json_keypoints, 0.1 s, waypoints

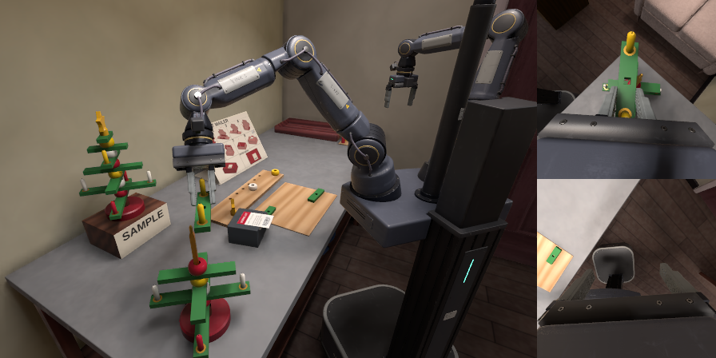R 407 -179 376, 0 0 -100, 0 -100 0, 110. L -92 712 332, -57 6 -82, 11 99 0, 29. Base. Camera -653 719 656, 86 -24 -45, -28 -96 -1
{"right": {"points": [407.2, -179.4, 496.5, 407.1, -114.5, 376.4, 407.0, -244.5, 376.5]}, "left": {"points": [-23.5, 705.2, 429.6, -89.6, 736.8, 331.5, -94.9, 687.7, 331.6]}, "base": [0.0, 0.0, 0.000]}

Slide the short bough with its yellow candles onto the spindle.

{"right": {"points": [407.4, -179.8, 496.3, 407.3, -114.8, 376.3, 407.3, -244.8, 376.3]}, "left": {"points": [-30.9, 716.3, 427.0, -98.5, 734.0, 328.9, -100.8, 714.2, 329.0]}, "base": [0.1, -0.2, -0.001]}
